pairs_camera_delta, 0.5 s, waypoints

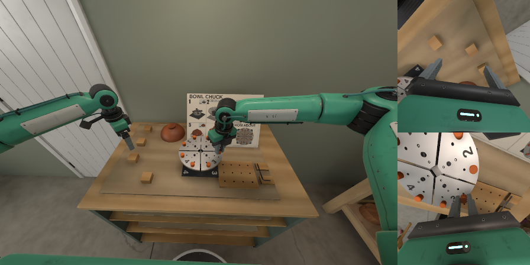R 94 80 598, -1 75 67, 89 -30 34, 17. L -324 34 589, 0 75 66, -69 -48 54, 104. Base. Camera 604, 0 -75 -66

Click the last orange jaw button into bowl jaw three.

R: position x=+0 y=+13 z=+8 rotation rx=+0.1 ry=+0.0 rz=+0.0 grip=-17 | L: position x=+0 y=+0 z=+0 | base forward=+0 left=+0 turn_left=+0.0
